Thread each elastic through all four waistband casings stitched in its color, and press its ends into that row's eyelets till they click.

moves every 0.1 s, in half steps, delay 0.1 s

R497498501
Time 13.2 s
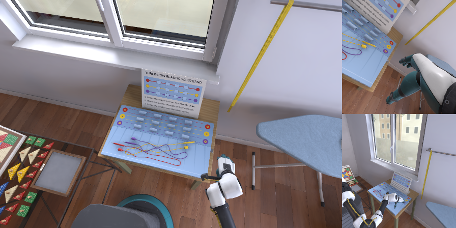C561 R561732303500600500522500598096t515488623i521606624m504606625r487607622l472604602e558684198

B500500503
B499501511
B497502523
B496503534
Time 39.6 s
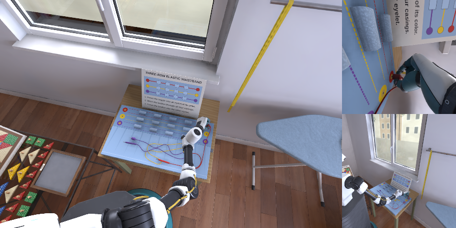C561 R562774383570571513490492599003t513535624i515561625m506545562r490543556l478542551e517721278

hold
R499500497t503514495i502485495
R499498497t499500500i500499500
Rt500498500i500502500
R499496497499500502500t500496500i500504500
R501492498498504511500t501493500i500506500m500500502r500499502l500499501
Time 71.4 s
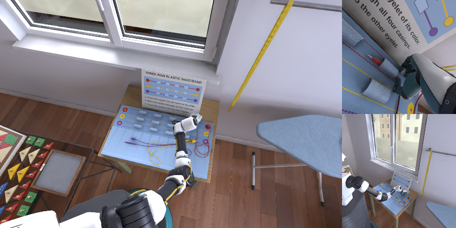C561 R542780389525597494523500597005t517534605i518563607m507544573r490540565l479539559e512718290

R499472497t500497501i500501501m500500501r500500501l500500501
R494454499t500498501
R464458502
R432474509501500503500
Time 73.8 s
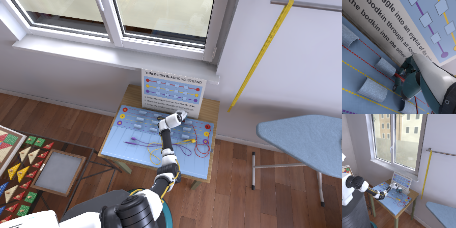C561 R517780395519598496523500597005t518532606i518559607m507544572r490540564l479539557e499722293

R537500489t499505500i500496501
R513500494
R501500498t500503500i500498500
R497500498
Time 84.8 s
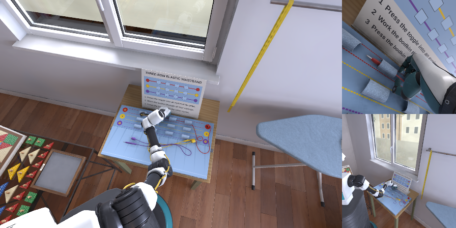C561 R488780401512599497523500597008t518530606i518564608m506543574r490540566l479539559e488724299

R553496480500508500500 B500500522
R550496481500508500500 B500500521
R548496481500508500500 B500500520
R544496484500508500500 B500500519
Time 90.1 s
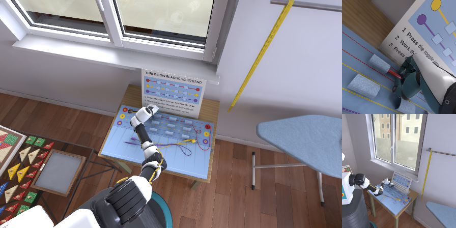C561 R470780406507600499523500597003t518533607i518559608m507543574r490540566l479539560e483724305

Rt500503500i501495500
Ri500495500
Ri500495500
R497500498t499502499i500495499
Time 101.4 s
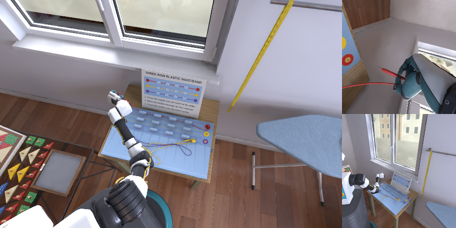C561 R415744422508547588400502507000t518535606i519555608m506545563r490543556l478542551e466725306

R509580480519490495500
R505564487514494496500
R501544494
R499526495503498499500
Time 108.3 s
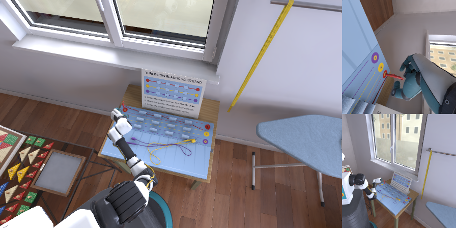C561 R420759398520567572404500527017t517524606i517570608m506543574r490541565l479539559e469734288

hold
B500500496
B500500484
B500500468
B500500453
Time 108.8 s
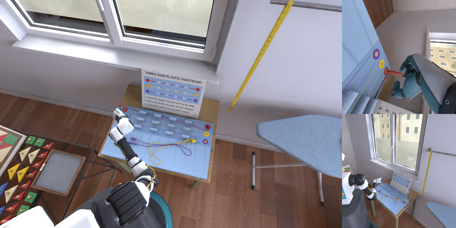C561 R426759398522567571405500530017t517524606i517570608m506543574r490541565l479539559e471734288

B500500442
B500500435
B500500435
B500500438
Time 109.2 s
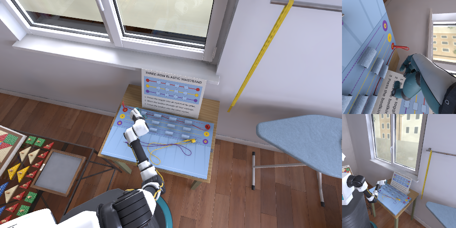C561 R456759397534567566411500547017t517524606i517570608m506543574r490541565l479539559e480734281

B500500447
B500500459
B500500476
hold
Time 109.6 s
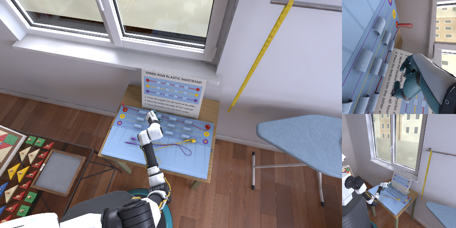C561 R481759391544567560419500559017t517524606i517570608m506543574r490541565l479539559e488734272

hold
hold
hold
hold
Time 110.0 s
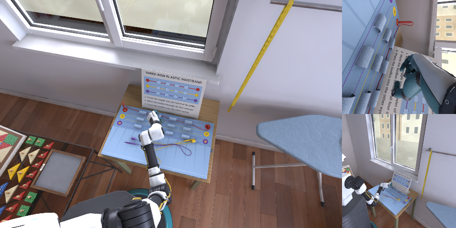C561 R481759392544567560420500559017t517524606i517570608m506543574r490541565l479539559e488734272

hold
Rt501499502i500502504
Rt501491511i498512513
Rt501478517i498525516
Rt500470514i499527511
Rt498474505i500521503
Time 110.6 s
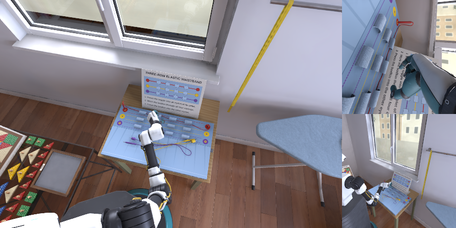C561 R481759392544567560420500559052t518503624i515595625m506543574r490541565l479539559e488734272

Ri501510499
Rt498494498
hold
Ri500503499
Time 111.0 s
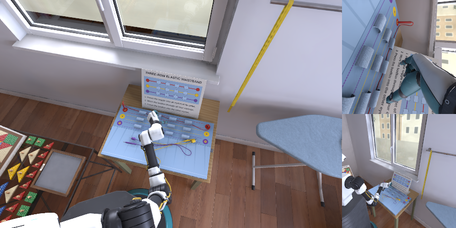C561 R481759392544567560419500559069t515488623i515602625m506543574r490541565l479539559e488734272

R502496497t500513501i500492500
R507498492502504501500t500518502i500488501
R517500487502506501500t500516501i500487500
R530502476503510502500t500513500i500489500
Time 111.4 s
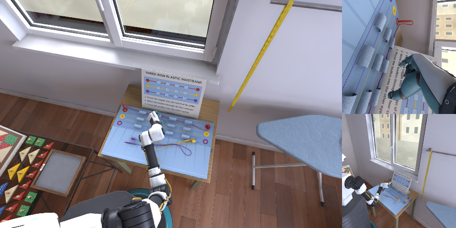C561 R483760390545567559421499561048t515504625i515591626m506543574r490541565l479539559e489734270

R545502466504516505500t500512500i500489500
R559504458506520506500t500513500i500488500
R571506453506522506500t500511500i500488500
R576510452508524507500t500509500i500488500
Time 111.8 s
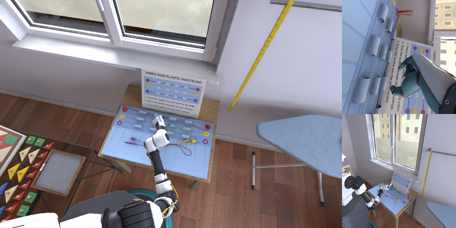C561 R495761382550567555430494571026t515519624i515576626m506543574r490541565l479539559e500734261

R576510452508524507500t500508500i500495500
R577510450505524507500t500502500i500495500
R576506452505522507500t500503500
R576508452505522507500t500503499i500494499
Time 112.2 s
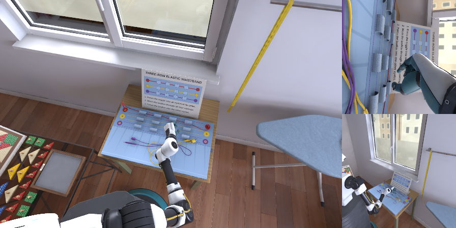C561 R511764373555568550442487581017t515525624i516569626m506543574r490541565l479539559e511730253

R576510452505524507500t500501500i499499500
R575508453505522507500
R571508458505520507500t500499500
R560506463506518506500
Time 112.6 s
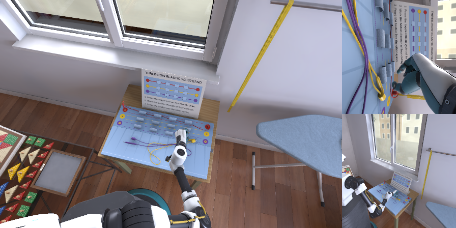C561 R527766362558569543456481588015t515526624i515567626m506543574r490541565l479539559e527720246

R547506470504514505500
R532502481502510504500
R518500489
R507500495500504500500
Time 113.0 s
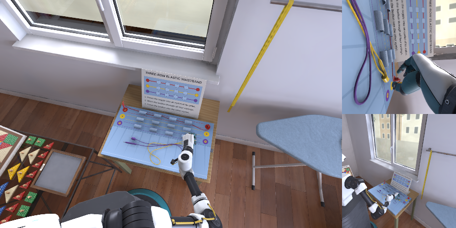C561 R537767356559570540465477591015t515526624i515567626m507543574r490541565l479539559e536712243

hold
R497496501
hold
R497502501
R496516502500506500500
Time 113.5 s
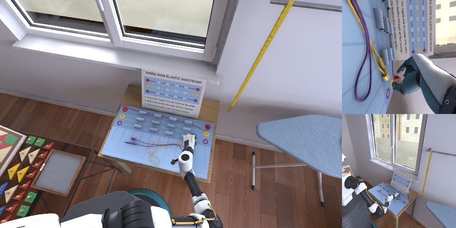C561 R538768356560570539466477591015t515526624i515567626m507543574r490541565l479539559e537711243

R496528502500508500500
R496528502500506500500
R497524501t500504501i501494500
R497514501
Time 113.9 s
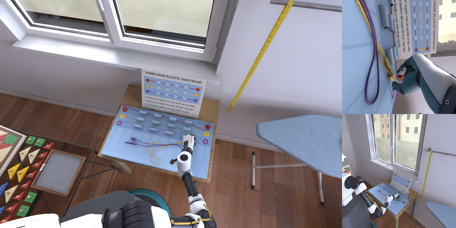C561 R538773356561570537470477593015t515526624i515567626m507543574r490541565l479539559e531717243

R498504499t500505500i501493500
R497500501t500506500i500494500
Rt500506500i500494500
Rt500501499i500497499
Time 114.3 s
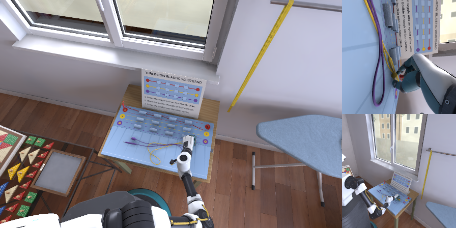C561 R537775356561570537470477593006t515531625i516561626m506543574r490541565l479539559e530718243

R500496500t501505498i501493497
Rt501510497i502489496m500500497r500500497l501501498
R498496499t501513496i502488496
R500496493500504500500t501510497i501492497m500500497r500500497l501501497
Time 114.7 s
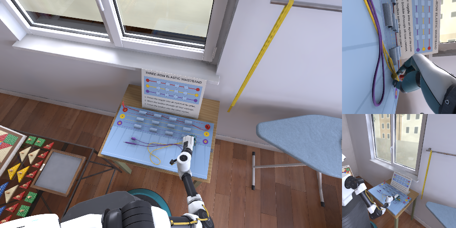C561 R538775356561570537470477593005t515531625i516558625m507543573r490541565l479539559e530718243

R501496487500510500500t501507498i501494498m500500497r500500497
R503496479500518500500m500500497l500500498
R505496475500524500500m500500497r500500497l500500498
R505496475500528500500m500500497l500500498
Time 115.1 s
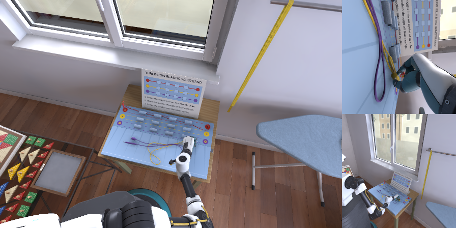C561 R538775353564570532477477595004t515532624i516559625m507544569r490541561l479540555e529719242

R506498478500530500500
R503498483499526497500m500501498r500501499l500501499
R502498489499516497500t501504499i501496499m500500499
R500498496500508500500t500501500i500499500m500500501r500500501l500500501
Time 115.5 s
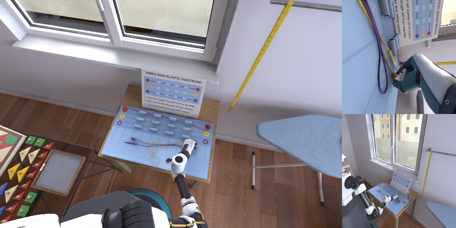C561 R540775348569570518498477597005t515532624i516559625m507544566r490541559l478540553e523723240

Rt500498500i500501500r500499501l500499501
Rt500496500i499503500
Rt500494500i499508500m500500501
R497498501i499508500m500499503r500500502l500500502
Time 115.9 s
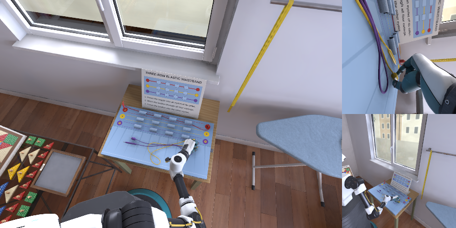C561 R540775347569570516500477597009t515529624i515561626m507544567r490541560l478540554e523723241

R497498501t500498500i500505500m500499505r500499503l501500504
Rm499500505
Rm499500502r500500502l501499502
Rm500500502r500500502l500500502
